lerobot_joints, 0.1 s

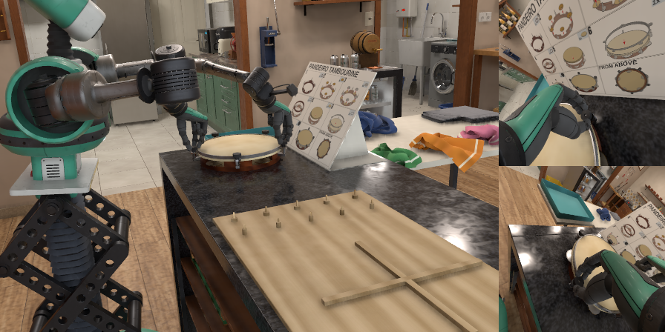R joints 104 27 -101 127 55 -61 68, 359 82 66, 4 2 -100, 72 69 4, 17, tips 15 31 124, 24 62 125, 6 64 125, -10 41 57, -22 42 51. L joints 102 1 -106 58 66 -90 105, 627 21 71, 3 2 -100, -68 -73 -3, 17, tips 16 -32 124, 23 -64 125, 6 -63 125, -10 -42 56, -22 -42 51. Torso joints 280. Base. Camera 258 -1365 444, 18 94 -30, 98 -20 -6
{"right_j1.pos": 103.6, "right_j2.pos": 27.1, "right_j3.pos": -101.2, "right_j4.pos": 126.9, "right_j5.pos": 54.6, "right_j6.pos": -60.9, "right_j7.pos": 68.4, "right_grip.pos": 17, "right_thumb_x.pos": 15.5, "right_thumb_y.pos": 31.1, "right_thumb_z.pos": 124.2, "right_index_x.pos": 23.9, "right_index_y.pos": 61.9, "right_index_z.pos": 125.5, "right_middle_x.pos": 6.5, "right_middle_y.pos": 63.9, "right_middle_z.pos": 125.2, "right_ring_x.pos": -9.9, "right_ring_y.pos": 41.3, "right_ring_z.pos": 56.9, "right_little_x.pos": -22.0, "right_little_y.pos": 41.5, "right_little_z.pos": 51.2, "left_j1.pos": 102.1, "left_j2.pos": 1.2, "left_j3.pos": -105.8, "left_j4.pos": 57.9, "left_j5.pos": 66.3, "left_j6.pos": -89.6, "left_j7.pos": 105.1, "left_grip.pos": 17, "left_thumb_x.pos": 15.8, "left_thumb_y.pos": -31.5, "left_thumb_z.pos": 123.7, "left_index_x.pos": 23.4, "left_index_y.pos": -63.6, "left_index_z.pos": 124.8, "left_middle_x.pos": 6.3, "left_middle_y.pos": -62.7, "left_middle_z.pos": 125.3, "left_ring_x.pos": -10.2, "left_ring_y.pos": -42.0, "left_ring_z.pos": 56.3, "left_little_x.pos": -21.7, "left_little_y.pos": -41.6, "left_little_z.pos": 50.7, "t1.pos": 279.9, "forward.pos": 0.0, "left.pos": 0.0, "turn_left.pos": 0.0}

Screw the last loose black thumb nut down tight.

{"right_j1.pos": 103.6, "right_j2.pos": 27.1, "right_j3.pos": -101.1, "right_j4.pos": 126.9, "right_j5.pos": 54.7, "right_j6.pos": -60.9, "right_j7.pos": 68.3, "right_grip.pos": 2, "right_thumb_x.pos": 16.2, "right_thumb_y.pos": 40.7, "right_thumb_z.pos": 121.5, "right_index_x.pos": 22.6, "right_index_y.pos": 56.5, "right_index_z.pos": 123.8, "right_middle_x.pos": 6.2, "right_middle_y.pos": 58.2, "right_middle_z.pos": 123.3, "right_ring_x.pos": -9.9, "right_ring_y.pos": 42.2, "right_ring_z.pos": 56.0, "right_little_x.pos": -21.7, "right_little_y.pos": 41.6, "right_little_z.pos": 51.0, "left_j1.pos": 103.2, "left_j2.pos": 10.4, "left_j3.pos": -105.3, "left_j4.pos": 70.9, "left_j5.pos": 62.6, "left_j6.pos": -78.9, "left_j7.pos": 93.3, "left_grip.pos": 2, "left_thumb_x.pos": 16.1, "left_thumb_y.pos": -43.4, "left_thumb_z.pos": 120.2, "left_index_x.pos": 22.6, "left_index_y.pos": -58.3, "left_index_z.pos": 123.3, "left_middle_x.pos": 6.1, "left_middle_y.pos": -56.2, "left_middle_z.pos": 123.0, "left_ring_x.pos": -10.6, "left_ring_y.pos": -42.3, "left_ring_z.pos": 56.0, "left_little_x.pos": -21.4, "left_little_y.pos": -41.6, "left_little_z.pos": 50.6, "t1.pos": 279.9, "forward.pos": 0.1, "left.pos": 0.0, "turn_left.pos": 0.0}
